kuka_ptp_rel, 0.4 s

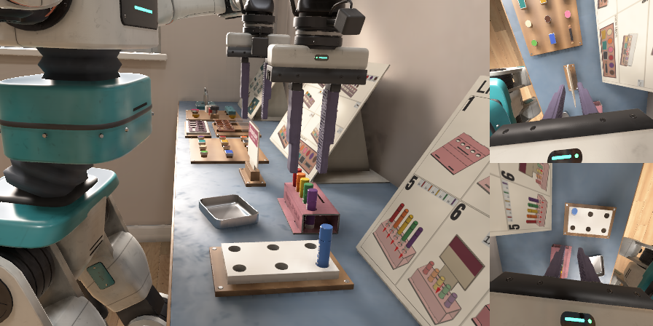R joints 92 36 -87 109 -87 93 -25, 421 -127 129, 0 1 -100, -99 -13 0, 32. L joints 103 51 -94 130 -79 90 -4, 337 179 149, 0 0 -100, 99 14 0, 32. Torso joints 333. Base. Camera 347 -691 293, -3 96 -29, 100 4 4

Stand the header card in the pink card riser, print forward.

R: PTP_REL {A1 0.46, A2 15.62, A3 2.10, A4 3.97, A5 1.23, A6 2.49, A7 -11.49}
